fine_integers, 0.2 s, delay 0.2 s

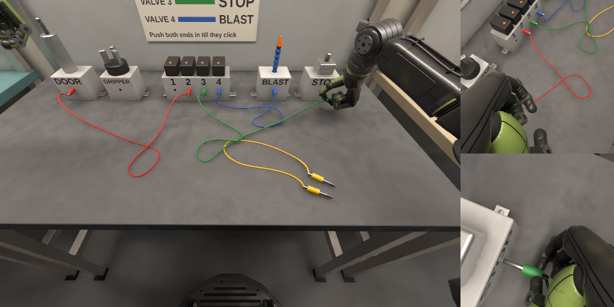R 635 -302 35, 34 53 -77, -2 -82 -58, 2, tips 18 35 106, 18 58 107, 7 45 62, -10 43 55, -22 42 50. L 427 384 266, -46 -9 -88, -76 56 34, 13, tips 17 -27 106, 17 -66 108, 6 -43 74, -10 -41 66, -22 -39 59. Base. Head 0 49. Camera 101 1 392, 65 0 -76, 0 -100 0
63544,-30211,3519,-24997,1663,-4300,150,1757,3512,10575,1836,5812,10738,662,4514,6221,-1007,4338,5521,-2205,4233,5037,42704,38449,26612,12772,-23454,-1987,1252,1728,-2721,10605,1734,-6634,10751,648,-4313,7386,-976,-4058,6625,-2162,-3934,5906,0,0,0,-3,8559

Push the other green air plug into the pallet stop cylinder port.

63753,-30186,3614,-25000,1658,-4317,0,1876,4395,10162,1943,5092,10395,665,4466,6179,-1024,4367,5501,-2167,4231,5036,42694,38455,26612,12772,-23452,-1989,1265,1737,-2726,10606,1725,-6611,10740,648,-4402,7314,-977,-4061,6639,-2145,-3934,5908,-1,-2,0,-17,8544
